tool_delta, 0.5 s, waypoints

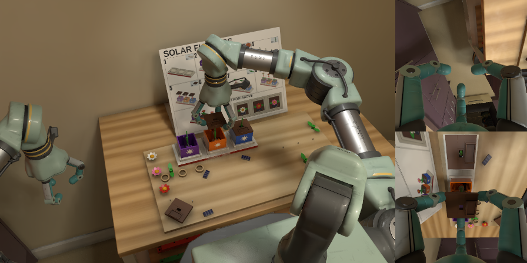R 33 709 718, 1 100 0, -23 0 -97, 61, tips 0 -39 141, 35 20 142, -32 18 142. L -365 701 476, 0 100 0, 82 -1 57, 42, tips 0 29 133, 25 -14 133, -25 -14 133. Base. Camera 847, -2 73 69, 100 3 0

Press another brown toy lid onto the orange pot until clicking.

R500500524499499499485t500514495i485488495m509493497 L500500500500500500501t500500501i501500500m499500500 B500500500
